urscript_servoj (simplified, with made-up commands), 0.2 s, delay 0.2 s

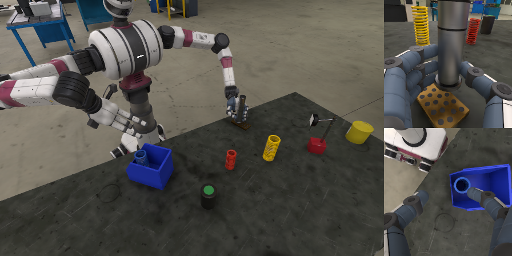R joints 108 64 85 99 -53 -94 13, 447 -281 266, -20 42 -88, 90 43 0, 53, tips 0 -36 144, 23 99 132, 0 34 146, -23 97 134. L joints 66 66 69 93 66 -41 -85, 580 286 62, 76 -64 -3, -64 -76 -2, 25, tips 0 23 144, 23 -20 145, 0 -20 145, -23 -24 146. Torso joints 309. Camera 1036 -451 728, -56 49 -66, 68 73 -3
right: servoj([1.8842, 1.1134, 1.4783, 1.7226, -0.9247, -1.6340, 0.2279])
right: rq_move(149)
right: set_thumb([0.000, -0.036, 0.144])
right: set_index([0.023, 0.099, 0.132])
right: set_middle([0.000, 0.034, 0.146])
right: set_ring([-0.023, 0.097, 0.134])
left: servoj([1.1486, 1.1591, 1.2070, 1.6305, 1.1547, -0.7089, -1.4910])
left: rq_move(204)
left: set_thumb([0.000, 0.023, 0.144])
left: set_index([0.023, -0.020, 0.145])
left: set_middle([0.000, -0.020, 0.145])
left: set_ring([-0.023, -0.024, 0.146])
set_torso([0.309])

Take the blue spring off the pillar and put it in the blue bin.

right: servoj([1.8831, 1.1140, 1.4778, 1.7226, -0.9242, -1.6345, 0.2265])
right: rq_move(148)
right: set_thumb([0.000, -0.037, 0.144])
right: set_index([0.023, 0.102, 0.129])
right: set_ring([-0.023, 0.102, 0.129])
left: servoj([1.1573, 1.1625, 1.1863, 1.5785, 1.1112, -0.7458, -1.4273])
left: rq_move(234)
left: set_thumb([0.000, -0.002, 0.134])
left: set_index([0.023, -0.008, 0.141])
left: set_middle([0.000, -0.008, 0.141])
left: set_ring([-0.023, -0.004, 0.139])
